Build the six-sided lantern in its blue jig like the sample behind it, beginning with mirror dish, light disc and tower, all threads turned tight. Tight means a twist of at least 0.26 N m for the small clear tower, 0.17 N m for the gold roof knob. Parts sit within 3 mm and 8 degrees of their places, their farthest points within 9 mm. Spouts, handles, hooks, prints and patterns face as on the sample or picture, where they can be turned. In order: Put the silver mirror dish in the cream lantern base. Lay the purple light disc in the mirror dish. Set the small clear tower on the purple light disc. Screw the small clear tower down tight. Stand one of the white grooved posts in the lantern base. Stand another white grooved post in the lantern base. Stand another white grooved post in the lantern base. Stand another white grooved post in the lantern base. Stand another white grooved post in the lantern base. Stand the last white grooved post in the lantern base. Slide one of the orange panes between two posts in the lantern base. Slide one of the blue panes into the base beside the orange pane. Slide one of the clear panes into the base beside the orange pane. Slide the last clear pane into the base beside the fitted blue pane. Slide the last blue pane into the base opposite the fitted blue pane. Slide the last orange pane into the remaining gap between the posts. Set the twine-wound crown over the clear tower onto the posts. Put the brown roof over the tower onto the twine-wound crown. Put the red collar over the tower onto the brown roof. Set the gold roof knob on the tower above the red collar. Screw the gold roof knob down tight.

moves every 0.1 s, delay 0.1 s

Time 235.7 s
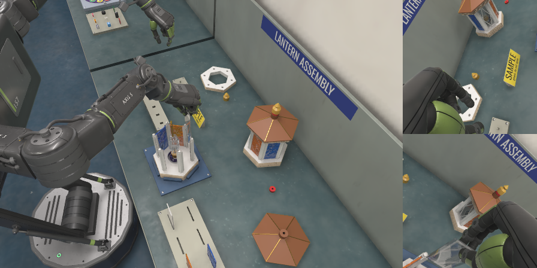C553 R491677405508600504591491541000t515539624i523552625m506552625r490543556l478542551e438614321 L465682496501600500409501542012t515473625i515434625m506457574r490460566l478461559e372629532

R500529499498500503500
R501532500497500507500e506511513
R502535500496500510500
R501535500495500510500
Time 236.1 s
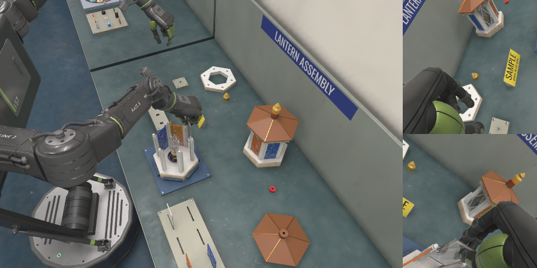C553 R491690405501600500591499541000t515539624i523552625m506552625r490543556l478542551e440620324 L465682496501600500409501542012t515473625i515434625m506457574r490460566l478461559e372629532

R500531500497500506500
R499525499499500502500
R499517498
R499510498
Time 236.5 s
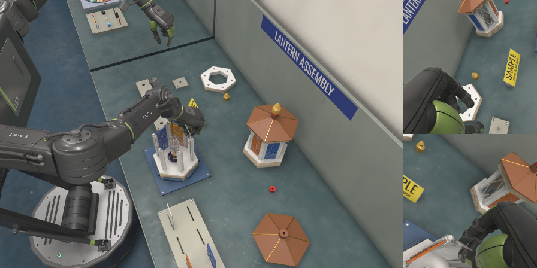C553 R491704406492600496591509541000t515539624i523552625m506552625r490543556l478542551e442627330 L465682496501600500409501542012t515473625i515434625m506457574r490460566l478461559e372628532

R499504499
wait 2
Rt501510496i499496498m500495497
R499500498500499500500t500504499i500499499m500498499
Rt500499500i500501500m500501500
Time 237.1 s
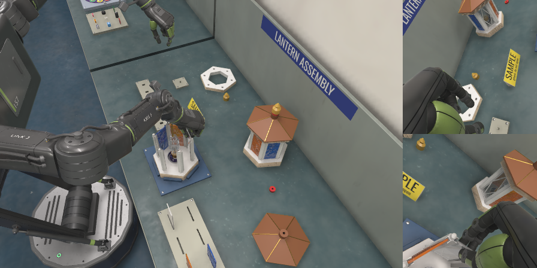C553 R491705406492600496591508541000t515539624i523552625m506552625r490543556l478542551e442629330 L465682496501600499409501542012t515473625i515434625m506457574r490460566l478461559e372628532

R499498499t500497500i500503500m500503500
R499490499t500495500i500505500m500505500
R499480497500501500500t500491500i500511500m500512500r500498504l501498502e498487497
R500472488501501499500t500495500i500508500m500509500r500499503l501497503e496483489
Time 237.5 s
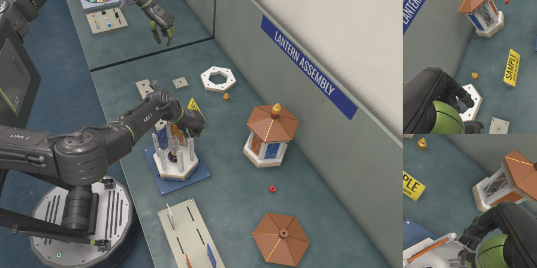C553 R491704405492600496590509542005t515535624i523555625m507555625r490543556l478542551e442628330 L465682496501600500409501542012t515473625i515434625m506457574r490460566l478461559e372629532

R501470476501500497500r500498507l500498505e492483476
R502480460502500497500r500499504e488490464
R503494449502500497500r500500504l500500503e485500458
R502504444501500497500r500500502e482504457
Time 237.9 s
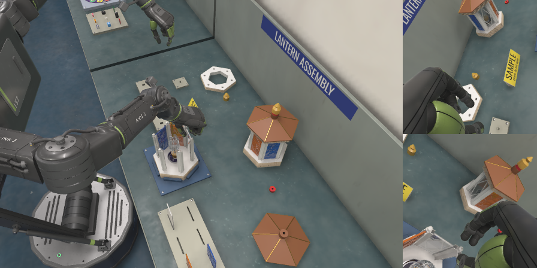C553 R492693396496600498591505541018t515530624i523563625m507564625r490541562l478539556e438621319 L465682496501600499409501542012t515473625i515434625m506457574r490460566l478461559e372628532

R498507445501500497500r500500502l501500502e479505458
R493508446501500497500r500500502e476507459
R487509447501499497500r500500502l500500502e471507458
R481509448501499498500r500499501l500500501
